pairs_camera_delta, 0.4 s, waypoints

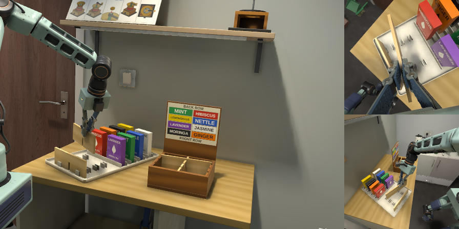R -332 64 1190, -33 80 50, 78 -7 62, 6. Base. Camera 503, 8 -98 -21

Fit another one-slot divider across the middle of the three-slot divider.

position x=+52 y=-31 z=-15 rotation rx=-2.7 ry=+25.1 rz=+5.9 grip=-6 | base forward=+0 left=+0 turn_left=+0.0
